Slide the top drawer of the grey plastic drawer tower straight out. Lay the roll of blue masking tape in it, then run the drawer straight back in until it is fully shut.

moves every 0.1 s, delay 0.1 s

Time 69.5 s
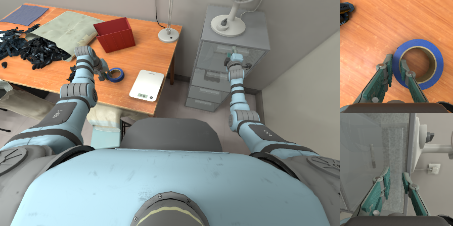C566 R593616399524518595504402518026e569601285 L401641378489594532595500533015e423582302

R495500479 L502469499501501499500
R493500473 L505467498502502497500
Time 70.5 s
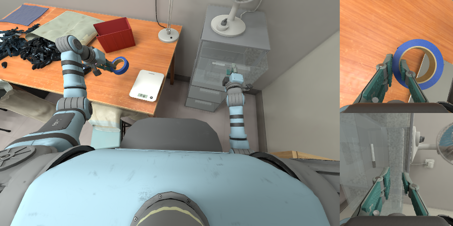C566 R584616363525518595504402518026e569617249 L418621375519587546595472512015e416590292

R489500453 L535490491509511484500
R489500454 L535489491509512484500
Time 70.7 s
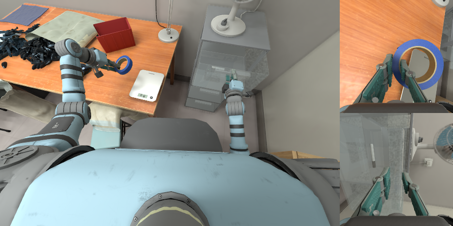C566 R581616353525518595504402518026e568618240 L425619374532581549593462503015e415593289

R490500457 L536489490509512484500
R492500463 L535489490509511485500
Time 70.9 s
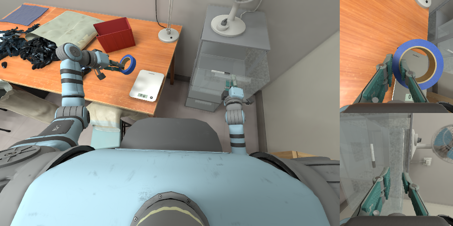C566 R579616344525518595504402517026e567618230 L432617372543574551588453494015e413595286

R493500470 L532490490509510486500
R495500477 L528491492508509487500
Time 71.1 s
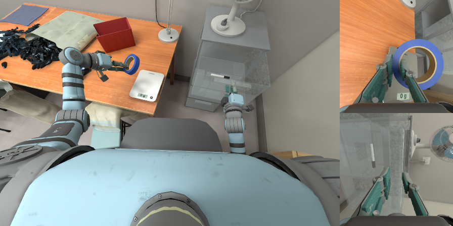C566 R577616336524518595504402517026e566617222 L439615370554566552582445484015e413597284

R497500483 L521493494506507490500
R498500489 L512495496504504494500
